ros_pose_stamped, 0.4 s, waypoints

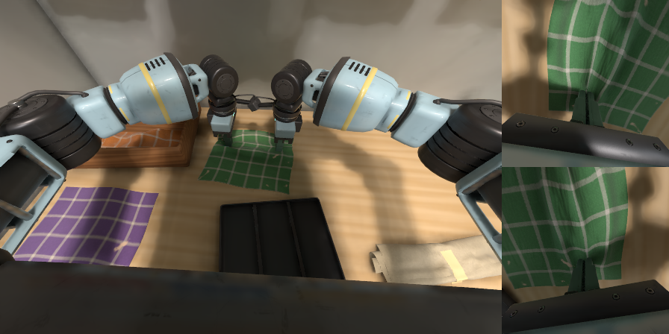R 581 -64 13, 0 0 -100, 100 -3 0, 2. L 594 94 14, 0 -1 -100, -100 5 0, 2. Base. Head 3 55. Camera 207 4 430, 57 3 -82, 5 -100 0
right_pose: {position: {x: 0.5811, y: -0.0645, z: 0.0133}, orientation: {x: -0.718, y: -0.696, z: 0.000, w: 0.001}}
right_gripper: {position: 0.0023}
left_pose: {position: {x: 0.5938, y: 0.0945, z: 0.0135}, orientation: {x: 0.690, y: -0.724, z: 0.002, w: 0.004}}
left_gripper: {position: 0.0023}
base: {forward: 0.0000, left: 0.0000, turn_left: 0.000}
head: {pan: 0.053, tilt: 0.960}

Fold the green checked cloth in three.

right_pose: {position: {x: 0.5802, y: -0.0654, z: 0.0133}, orientation: {x: -0.719, y: -0.695, z: 0.003, w: 0.000}}
right_gripper: {position: 0.0055}
left_pose: {position: {x: 0.5928, y: 0.0954, z: 0.0135}, orientation: {x: 0.695, y: -0.718, z: 0.000, w: 0.007}}
left_gripper: {position: 0.0018}
base: {forward: 0.0001, left: 0.0000, turn_left: 0.000}
head: {pan: 0.066, tilt: 0.944}
